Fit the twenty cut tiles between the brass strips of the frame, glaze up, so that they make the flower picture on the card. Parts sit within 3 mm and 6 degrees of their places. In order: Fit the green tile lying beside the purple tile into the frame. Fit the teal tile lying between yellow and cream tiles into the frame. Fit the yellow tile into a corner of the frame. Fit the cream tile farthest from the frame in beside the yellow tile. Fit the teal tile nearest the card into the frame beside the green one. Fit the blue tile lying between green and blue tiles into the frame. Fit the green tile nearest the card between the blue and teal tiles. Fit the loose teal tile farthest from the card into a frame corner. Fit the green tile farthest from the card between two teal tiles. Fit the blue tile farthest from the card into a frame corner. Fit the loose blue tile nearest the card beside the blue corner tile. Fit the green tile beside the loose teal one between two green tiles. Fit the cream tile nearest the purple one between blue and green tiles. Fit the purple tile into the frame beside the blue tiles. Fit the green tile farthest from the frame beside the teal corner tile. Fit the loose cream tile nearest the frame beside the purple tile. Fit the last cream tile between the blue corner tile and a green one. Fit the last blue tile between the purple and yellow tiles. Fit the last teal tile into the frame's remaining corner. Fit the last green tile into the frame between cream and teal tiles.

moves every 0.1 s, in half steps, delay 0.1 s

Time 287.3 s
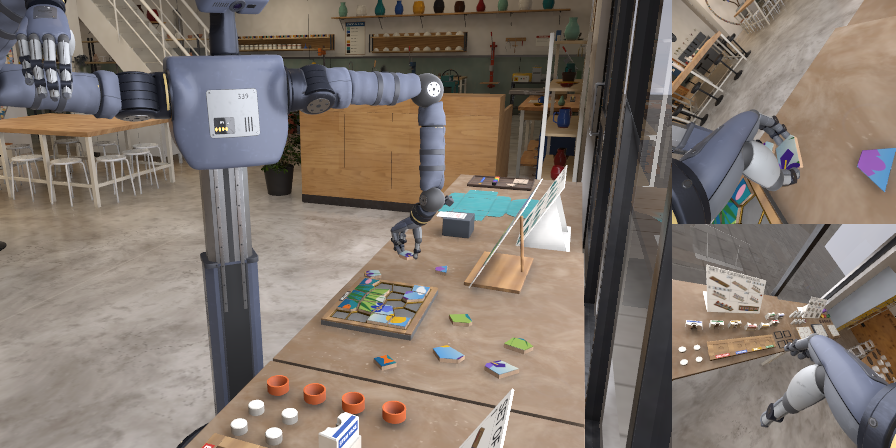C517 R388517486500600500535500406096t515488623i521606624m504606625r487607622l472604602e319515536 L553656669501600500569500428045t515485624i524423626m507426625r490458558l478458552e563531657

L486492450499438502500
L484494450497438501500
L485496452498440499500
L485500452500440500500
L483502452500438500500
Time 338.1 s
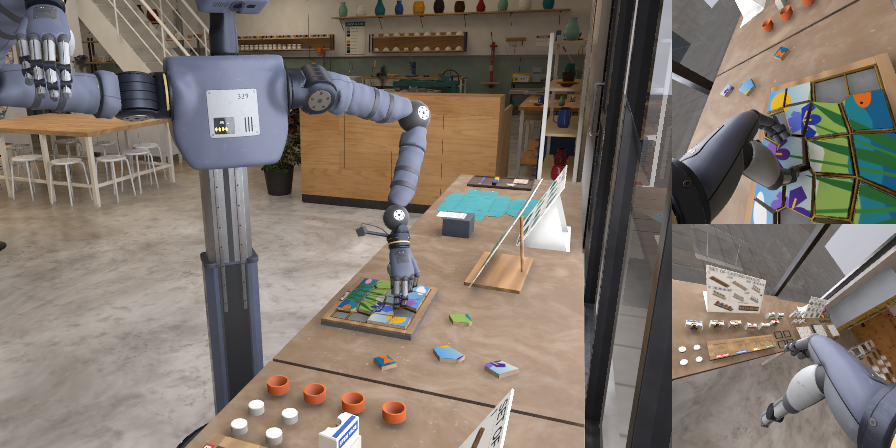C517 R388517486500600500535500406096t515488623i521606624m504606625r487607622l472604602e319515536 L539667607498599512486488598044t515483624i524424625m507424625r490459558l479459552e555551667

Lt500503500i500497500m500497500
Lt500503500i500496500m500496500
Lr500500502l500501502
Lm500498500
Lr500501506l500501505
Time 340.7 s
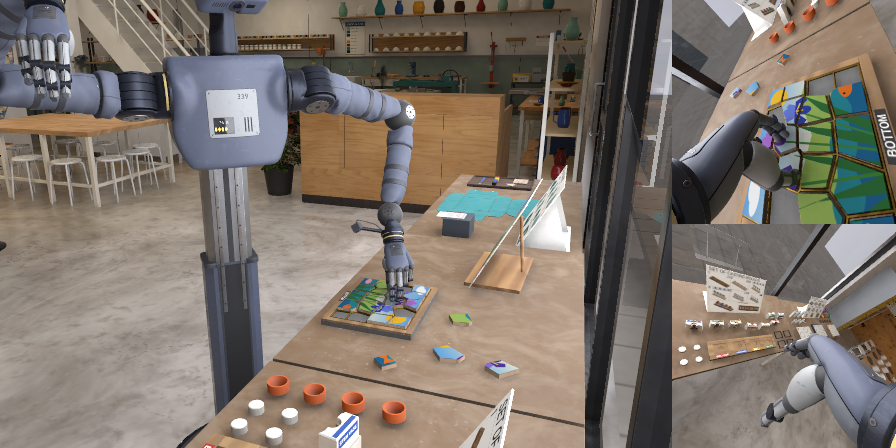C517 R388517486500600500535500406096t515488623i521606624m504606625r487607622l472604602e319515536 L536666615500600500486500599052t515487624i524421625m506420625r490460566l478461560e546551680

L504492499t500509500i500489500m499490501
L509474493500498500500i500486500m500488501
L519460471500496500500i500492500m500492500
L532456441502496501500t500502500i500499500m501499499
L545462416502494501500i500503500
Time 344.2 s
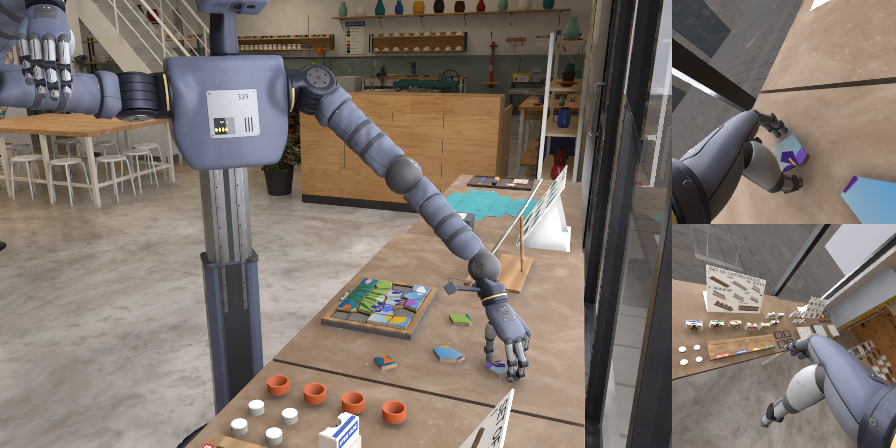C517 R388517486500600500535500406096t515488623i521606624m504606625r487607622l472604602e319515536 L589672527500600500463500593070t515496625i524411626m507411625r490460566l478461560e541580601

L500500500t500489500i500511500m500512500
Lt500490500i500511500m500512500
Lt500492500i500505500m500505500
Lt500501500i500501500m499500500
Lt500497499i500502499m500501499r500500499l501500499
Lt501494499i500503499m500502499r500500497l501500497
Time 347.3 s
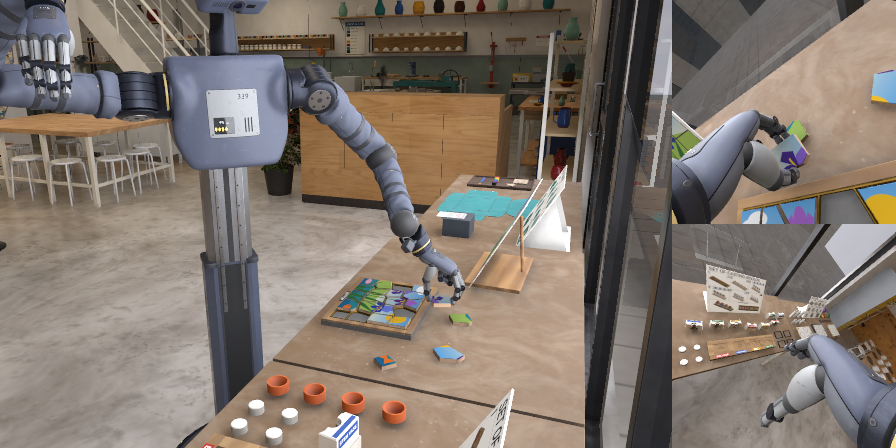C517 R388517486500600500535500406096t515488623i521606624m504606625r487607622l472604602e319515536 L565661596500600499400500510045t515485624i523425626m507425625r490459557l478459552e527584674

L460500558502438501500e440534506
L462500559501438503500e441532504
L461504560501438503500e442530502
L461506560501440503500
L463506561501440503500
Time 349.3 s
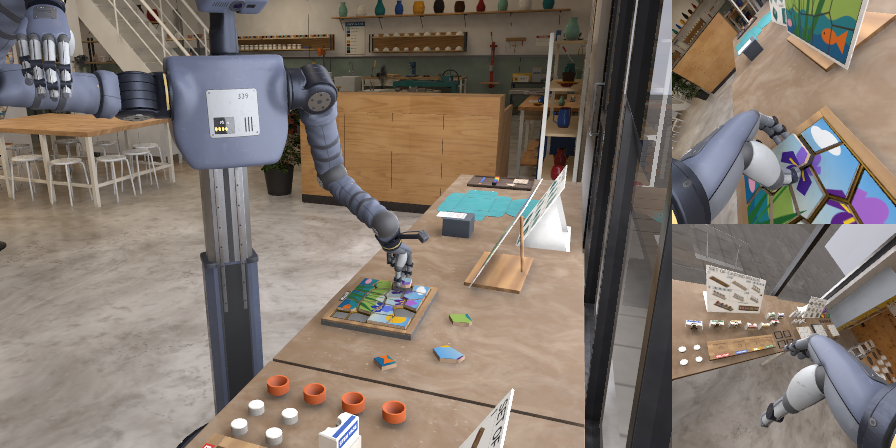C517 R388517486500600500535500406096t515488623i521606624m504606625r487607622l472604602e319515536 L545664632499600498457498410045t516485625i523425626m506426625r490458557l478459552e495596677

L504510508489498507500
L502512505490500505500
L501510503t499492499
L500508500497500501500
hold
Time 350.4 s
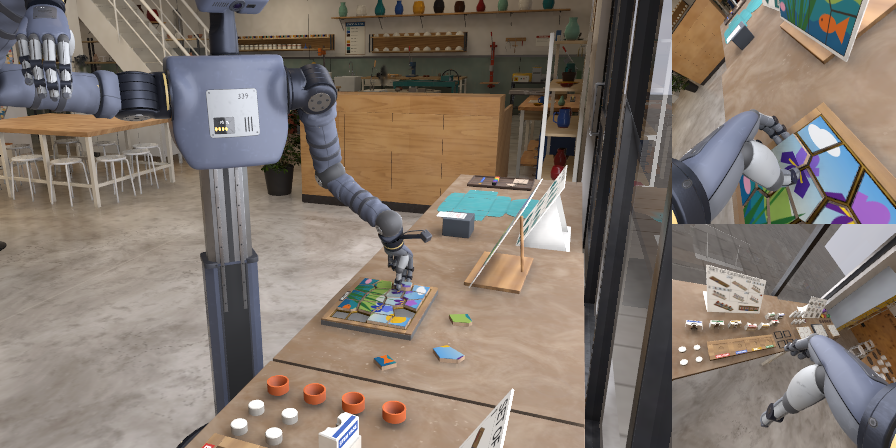C517 R388517486500600500535500406096t515488623i521606624m504606625r487607622l472604602e319515536 L546667633496600491458490410046t515486624i524424625m506425625r490458557l478459552e493595679

Lt500503500i500496500m500496500
Lt500503500i500495500m500494500r500500501l500500501
Lt500501500r500502503l500501504
Lr500503504l500501503
Lr500503504l500500503
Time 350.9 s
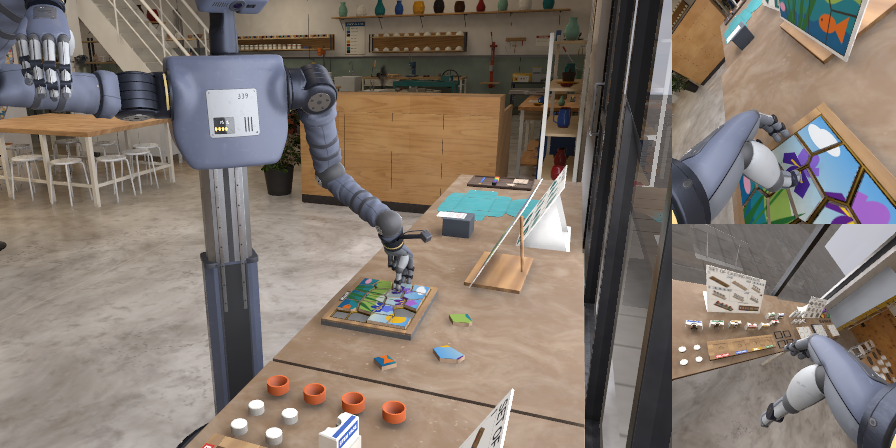C517 R388517486500600500535500406096t515488623i521606624m504606625r487607622l472604602e319515536 L546667633496600491458490410055t515489624i524419625m506419625r490459560l478460554e493595679

Ll500500502
Lr500500502
Ll500500502
Lr500499502
L500498500501500498500
L498490499510500495500l501501501
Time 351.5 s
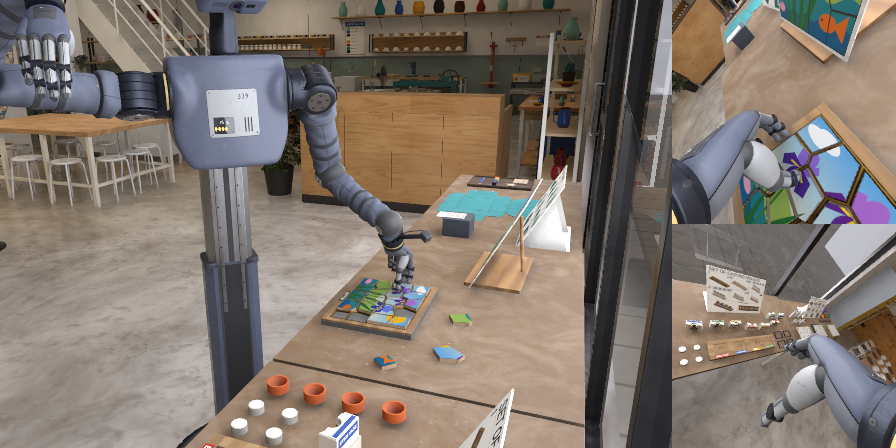C517 R388517486500600500535500406096t515488623i521606624m504606625r487607622l472604602e319515536 L546667633496600491458490410055t515489624i524419625m506418625r490461564l478460558e493595679

L499484497518500492500r500499501
L499488496513500494500
L499496496505500498500l500501501
L493500485r500500501
L486500469
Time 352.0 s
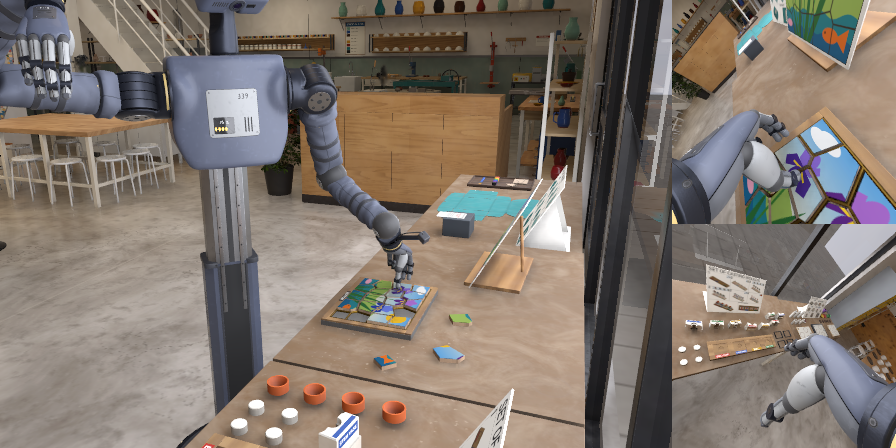C517 R388517486500600500535500406096t515488623i521606624m504606625r487607622l472604602e319515536 L545665632500600500458500409055t515488624i524419625m506418625r490460566l478461560e494597676

L482500462e504514476
L483504464
L491510478
L496514492
hold
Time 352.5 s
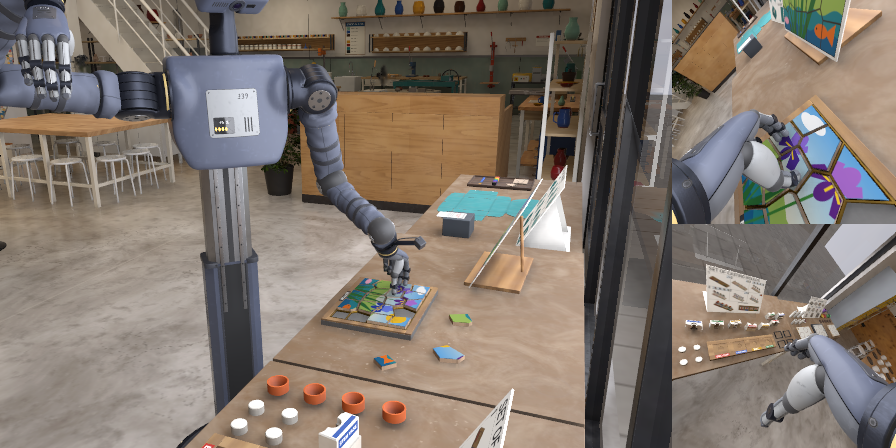C517 R388517486500600500535500406096t515488623i521606624m504606625r487607622l472604602e319515536 L542666624500600500458500409055t515489624i524419625m506418625r490460566l478461560e495600670

Lm501500500
hold
Lt500499500
L500500500t500504500i500495500m500495500
L502488494500504500500t500511500i500488500m500487500
L507474486500508500500i500490500
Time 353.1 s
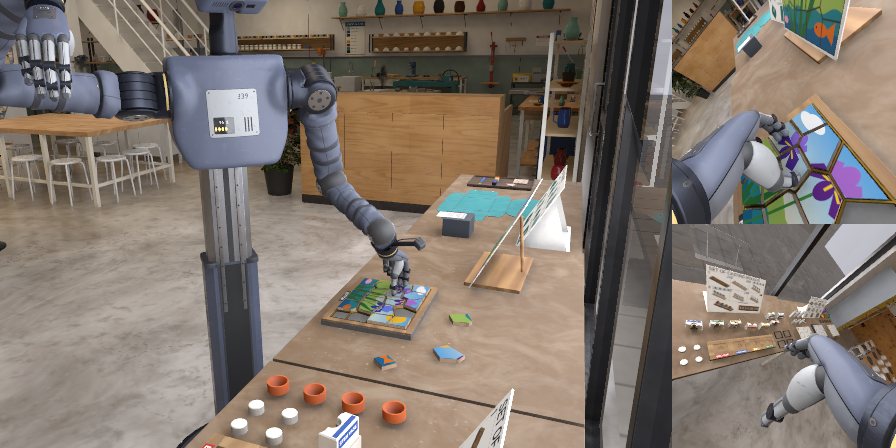C517 R388517486500600500535500406096t515488623i521606624m504606625r487607622l472604602e319515536 L542665624500600500457500410065t515493625i524413626m506413625r490460566l478461560e495600671

L517480464500516500500t500506500i500495500m500495500
L524494440500526500500t500501500
L527504414500532500500i500501500e547514453
L525506396500532500500e548516437
L521502389500530500500e542518424
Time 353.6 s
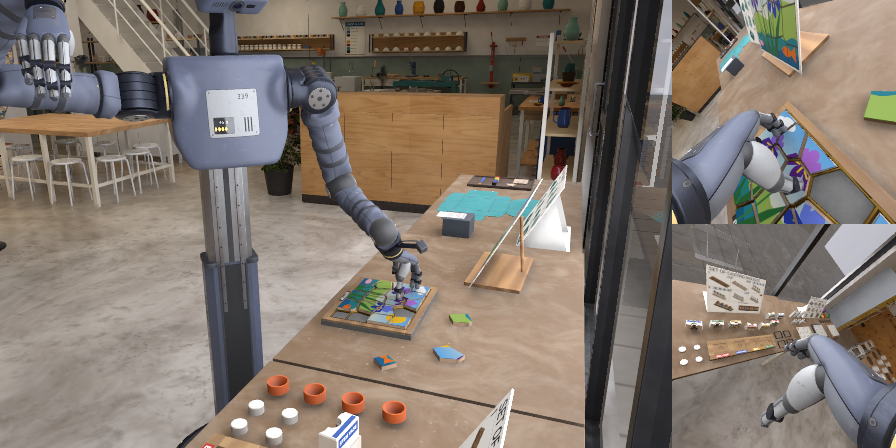C517 R388517486500600500535500406096t515488623i521606624m504606625r487607622l472604602e319515536 L547663609500600500439500421076t515499625i524408625m507408625r490460566l478461560e502601665

L516498385500528500500e534516417
L512496383500526500500e529514413
L511494381497524501500e524508409
L513496381497524501500e522504408
L517500383500524500500e521498406
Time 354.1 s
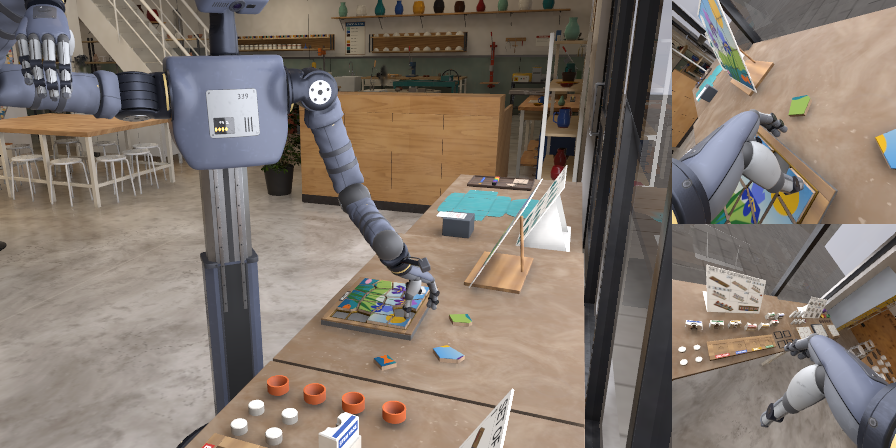C517 R388517486500600500535500406096t515488623i521606624m504606625r487607622l472604602e319515536 L552663574500600500420500440075t515499625i524408625m507408625r490460566l478461560e512605636

L524506385500524500500
L528510391498524499500
L531516409498520499500
L528518429498516499500
L519516452497512501500
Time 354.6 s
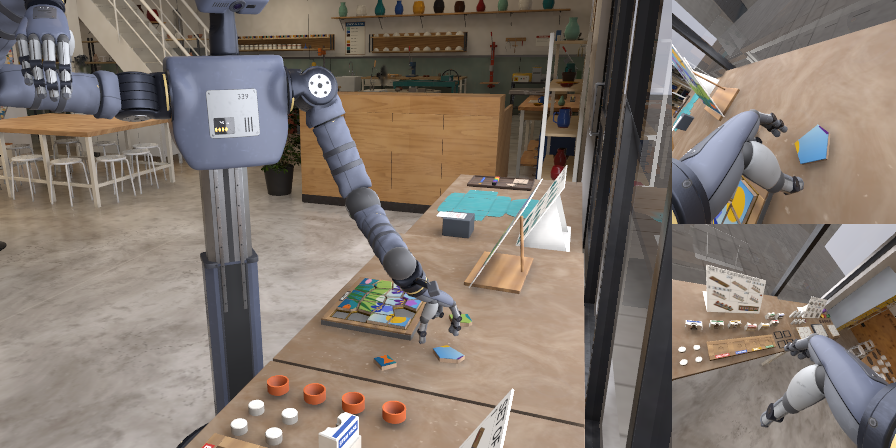C517 R388517486500600500535500406096t515488623i521606624m504606625r487607622l472604602e319515536 L559666547500600501410501457075t515499625i524408625m507408625r490460566l478461560e516602613

L513514471497508501500
L507508488
hold
hold
hold
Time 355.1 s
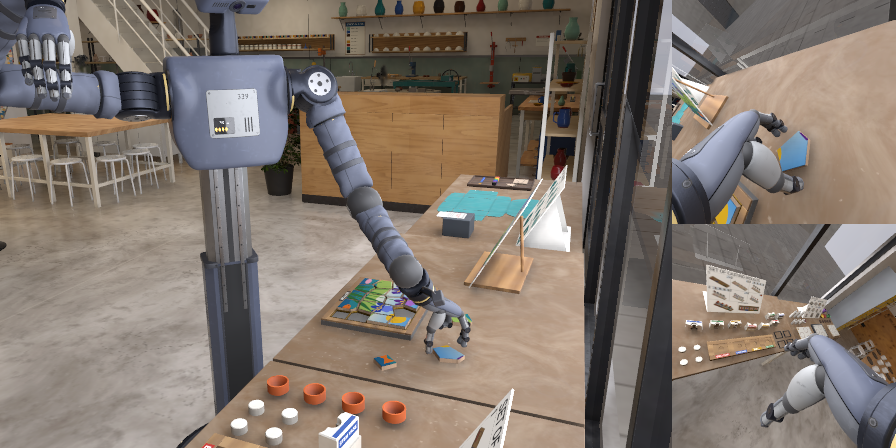C517 R388517486500600500535500406096t515488623i521606624m504606625r487607622l472604602e319515536 L561668543500600500408500460075t515499625i524408625m507408625r490460566l478461560e517601609

hold
L505514498
L508526496
L503522497
L501512498
L500506500
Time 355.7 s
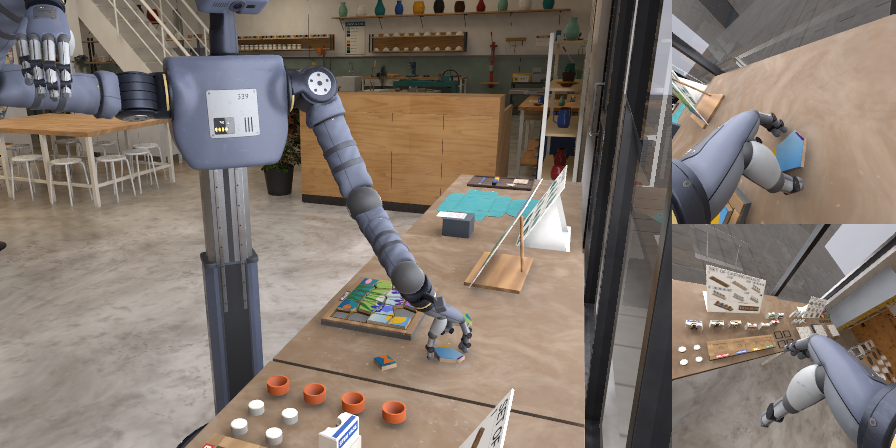C517 R388517486500600500535500406096t515488623i521606624m504606625r487607622l472604602e319515536 L562672543500600500408500460075t515499625i524408625m507408625r490460566l478461560e516600607

hold
hold
hold
Lt500497500i500504500m500504500
Lt500489500i500512500m500512500
Lt500489500i500512500m500512500
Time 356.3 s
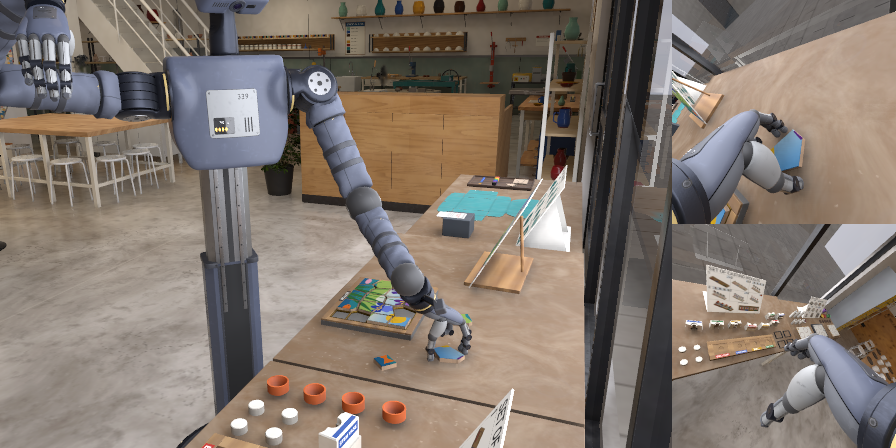C517 R388517486500600500535500406096t515488623i521606624m504606625r487607622l472604602e319515536 L562672543500600500408500460066t515495625i524414626m506413625r490460566l478461560e516600607

Lt500490500i500511500m500512500
Lt500491500i500505500m500505500
Lt500502500i500500499m500505500
Lt501498500i500502500m500501500r500500499l501500499
Lt501495499i499504499m500502499r500500497l501500497
Lt501493499i499504500m500501499
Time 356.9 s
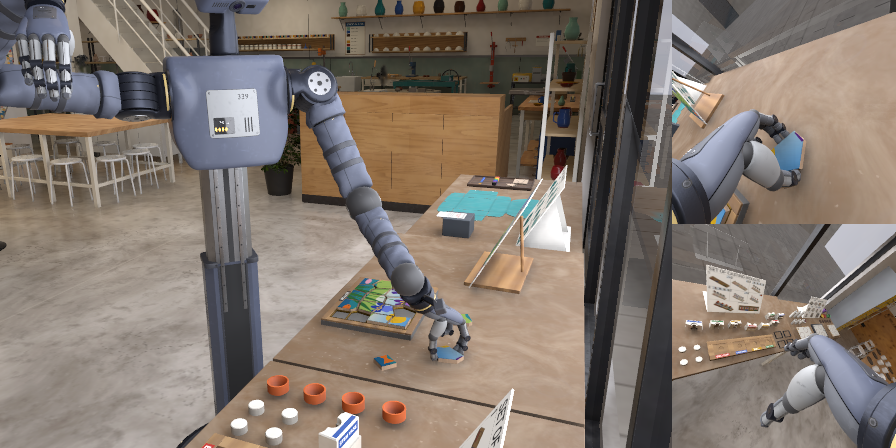C517 R388517486500600500535500406096t515488623i521606624m504606625r487607622l472604602e319515536 L562672543500600500408500460050t515488625i524422625m506424625r490460566l479461559e516600607

Lt500492499i500505499m500503499r500500497l501500497
Lr500500497l501499497
Li500506500r500500497
Lr500500497l500500498
L500496500500502500500r500499498l500499498
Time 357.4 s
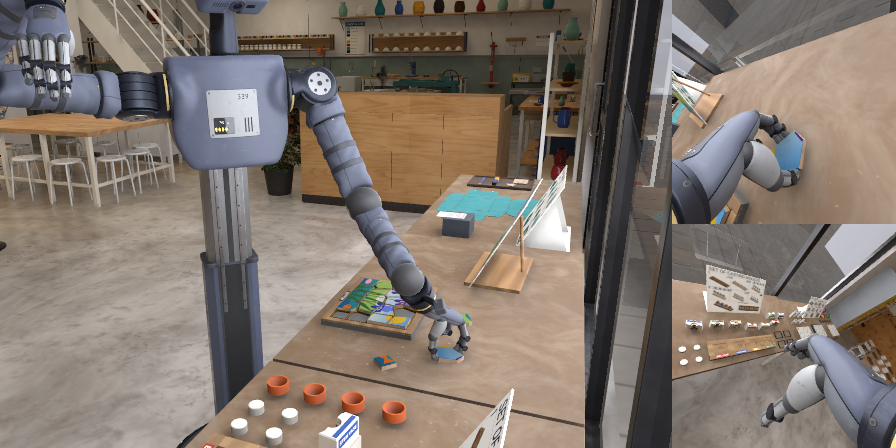C517 R388517486500600500535500406096t515488623i521606624m504606625r487607622l472604602e319515536 L562672543500600500408500460048t515487624i524422625m507424625r490460561l479460555e516600607

L499484504500508500500
L498470512500516500500
L496466522500530500500t501493500r500499499l500499499e525504566
L492470533500546500500
L490480541500558500500
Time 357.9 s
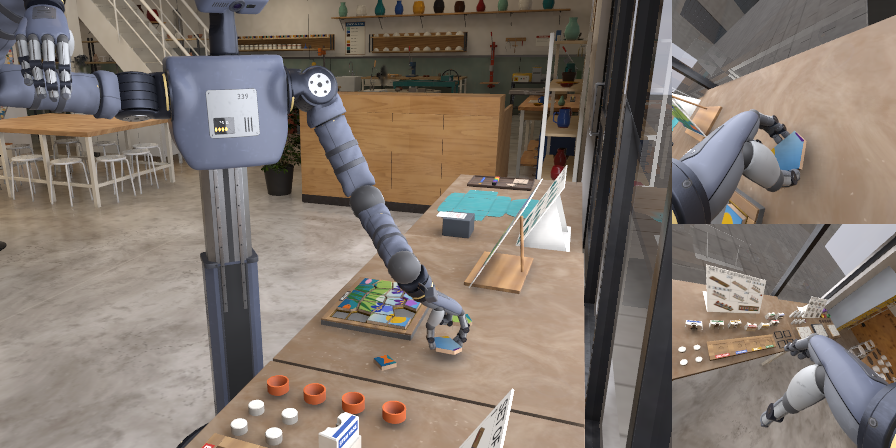C517 R388517486500600500535500406096t515488623i521606624m504606625r487607622l472604602e319515536 L561666546500600500403500476048t515487624i524423626m507424625r490459559l479459553e519601615

L489488543500564500500t501492499r499499499
L489494543500566500500
L489496543499566502500e553460595
L488498545499566502500e556448588
L488500545500566500500e555438577
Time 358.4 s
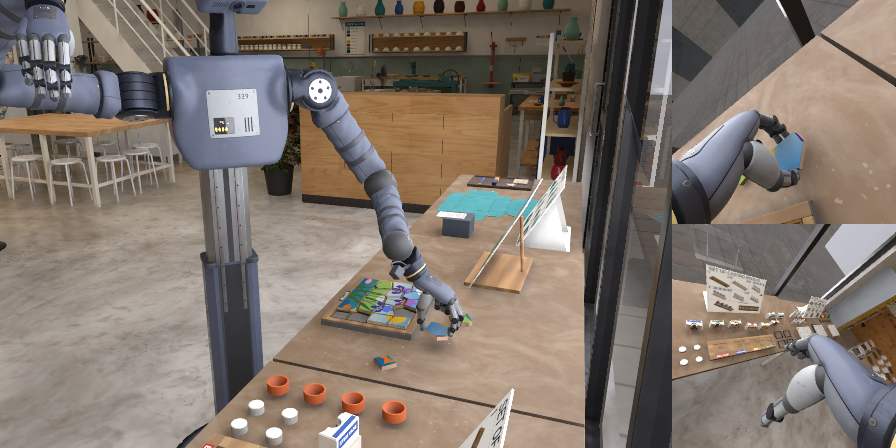C517 R388517486500600500535500406096t515488623i521606624m504606625r487607622l472604602e319515536 L558664557500600500407500536048t515487624i524423626m507424625r490458558l478459552e530596643

L489500547499566502500
L488498551499564502500
L487496553499562502500
L487498553499562502500
L489496555499562502500
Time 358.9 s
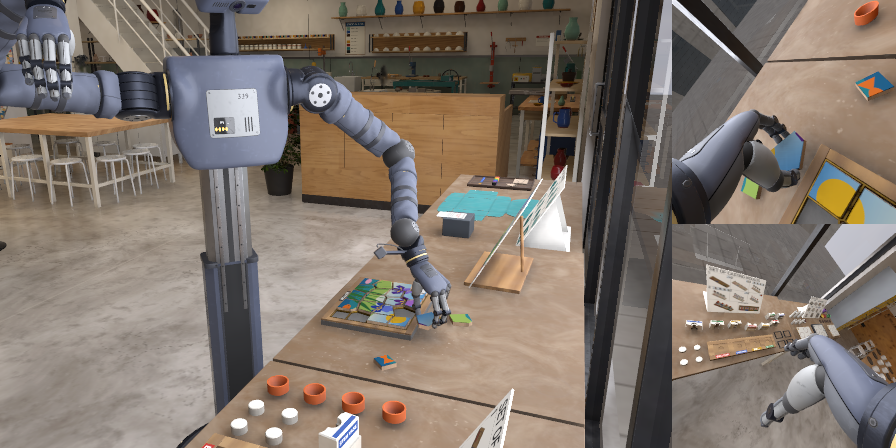C517 R388517486500600500535500406096t515488623i521606624m504606625r487607622l472604602e319515536 L554664572500600500449500586048t515487624i524423626m507424625r490458558l478459552e546573662

L485494558500562500500
L486494563500560500500
L485494565499560502500
L485494560499560502500
L485494554500562500500
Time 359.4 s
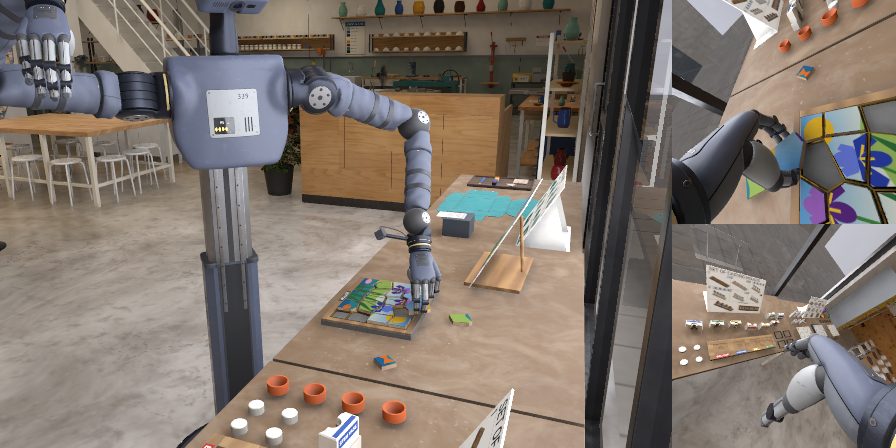C517 R388517486500600500535500406096t515488623i521606624m504606625r487607622l472604602e319515536 L549662587500600500499500600048t515487624i524423626m507424625r490458558l478459552e555556663

L489496543500564500500
L492496535500564500500e520470469
L491496526500566500500
L488500521502568501500
L494500506502570501500
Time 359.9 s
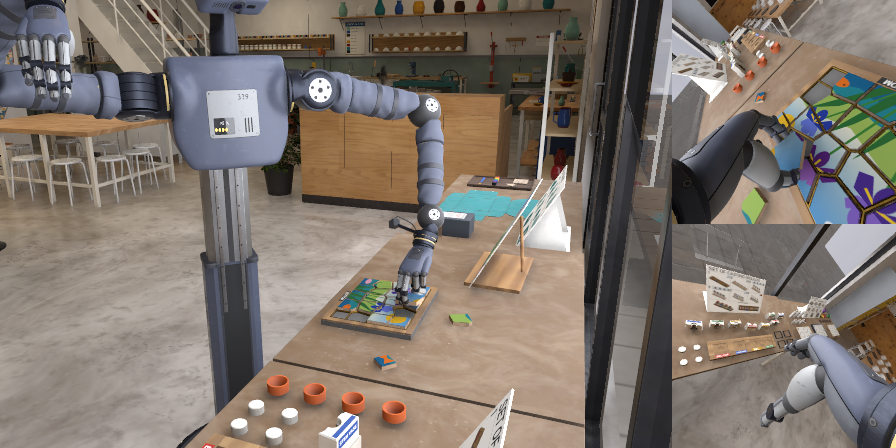C517 R388517486500600500535500406096t515488623i521606624m504606625r487607622l472604602e319515536 L545661598501600499562500579048t515487624i524423626m507424625r490458558l478459552e561546655

L492502497502570501500
L494504487502570501500
L494504481500568500500
L495504477500568500500
L495504479500566500500
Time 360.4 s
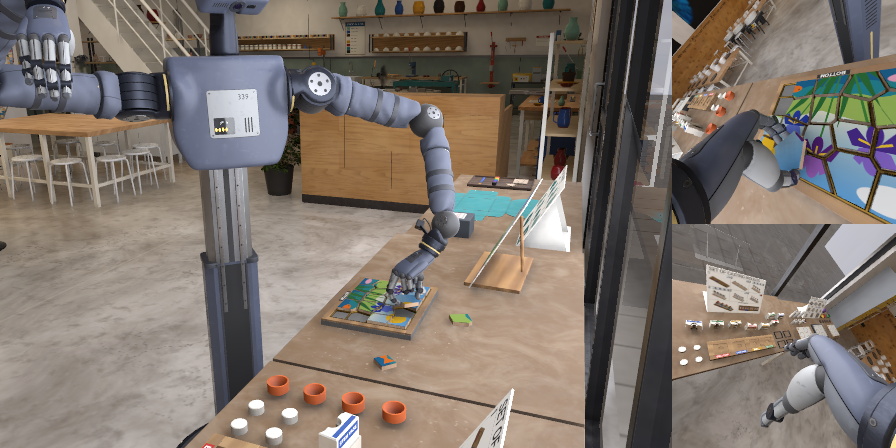C517 R388517486500600500535500406096t515488623i521606624m504606625r487607622l472604602e319515536 L544662596500600500595500531048t515487624i524423626m507424625r490458558l478459552e561551649

L494504481500558500500
L495504483500548500500
L496504488500536500500
L496504492500522500500t502492500i499505499
L499504496500510500500
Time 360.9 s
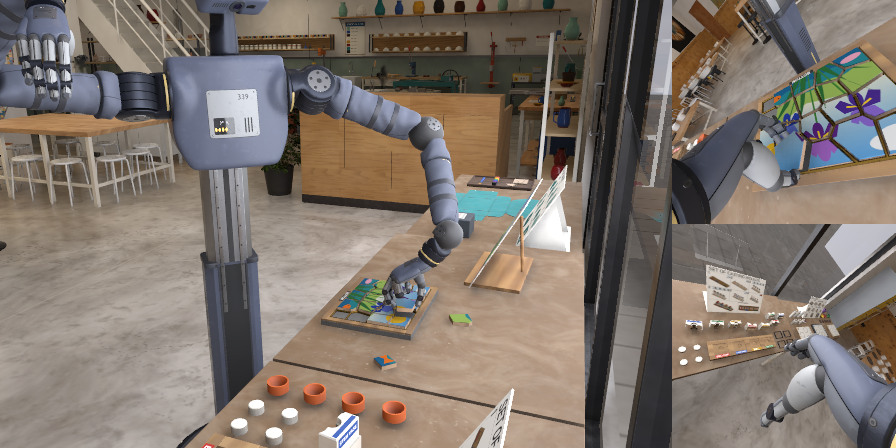C517 R388517486500600500535500406096t515488623i521606624m504606625r487607622l472604602e319515536 L542663592500600500599500486048t515487624i524423626m507424625r490458558l478459552e560559639

hold
hold
hold
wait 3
L499502502502500505500
L501506504502500511500
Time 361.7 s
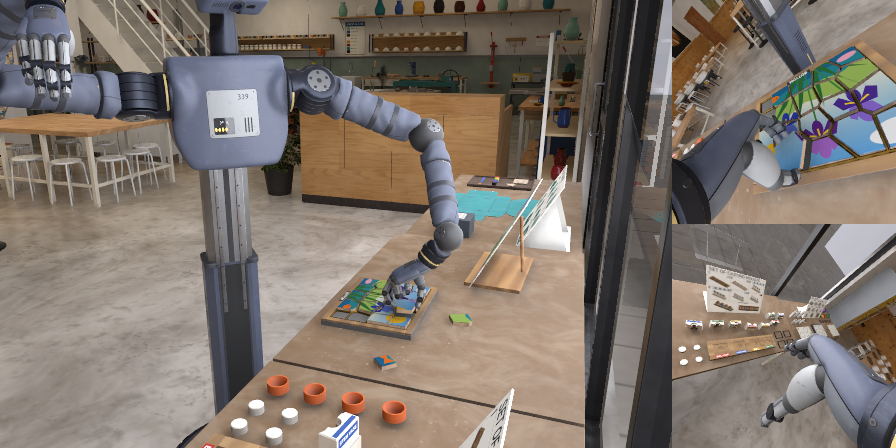C517 R388517486500600500535500406096t515488623i521606624m504606625r487607622l472604602e319515536 L542664591500600500599500483048t516487625i524422625m507424625r490458558l478459552e560561637

L501510503502500513500t500492499m500502500
L502512501502500511500
L502510501502500507500
L500508500
hold
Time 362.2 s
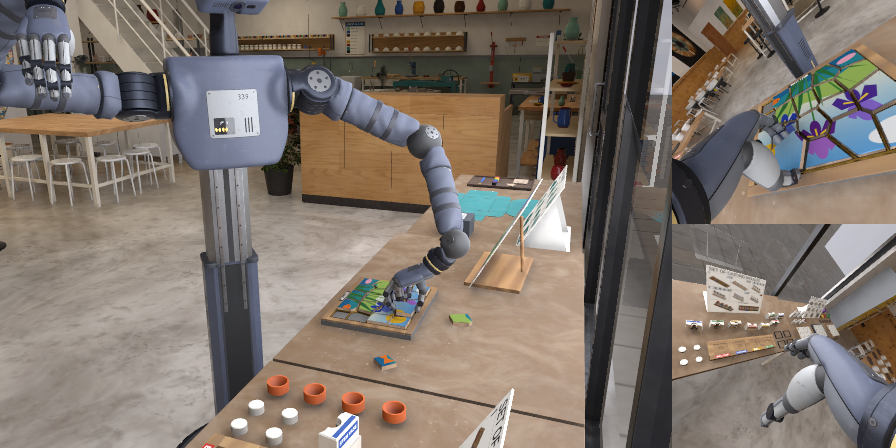C517 R388517486500600500535500406096t515488623i521606624m504606625r487607622l472604602e319515536 L543666592490600502598510483048t515487624i524422625m507424625r490458558l478459552e558564635

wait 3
Lt500496500i500503500m500501500
Lt501500500i500501500m500501500
Lt500502500i500498500m500498500
Lt500502500i500497500m500497500
Lt500503500i500496500m500495500
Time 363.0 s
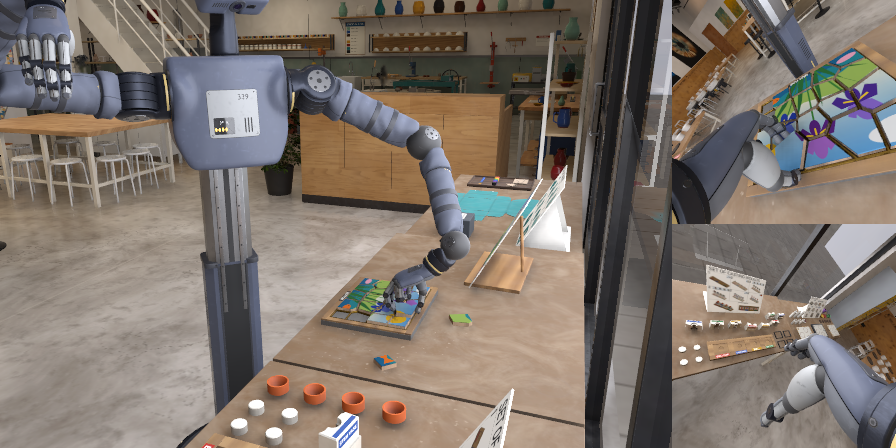C517 R388517486500600500535500406096t515488623i521606624m504606625r487607622l472604602e319515536 L542667592490600502598510483051t516489624i524421625m507424625r490458558l478459552e558565635

Lt500502500i500496500m500494500r500500501l500501501
Lt500501500r500500503l500502504
Lr500501504l500501503
Lt500499500r500500504l500500503
Lr500499503l500500503
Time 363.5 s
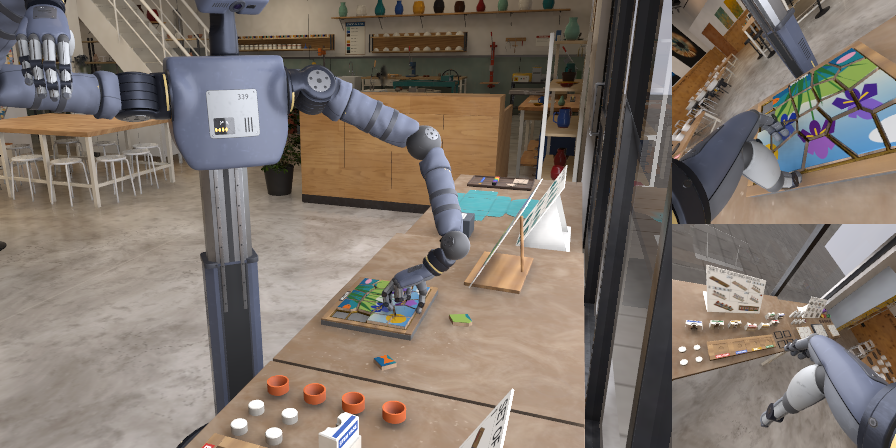C517 R388517486500600500535500406096t515488623i521606624m504606625r487607622l472604602e319515536 L542667592490600502598510483059t515491624i524417625m507417625r490458561l478460555e558565635

Lr500500502l500500502
Lr500500502l501500502
hold
L500496500500500494500r500501501
L497488501497500484500r500501501l500501501
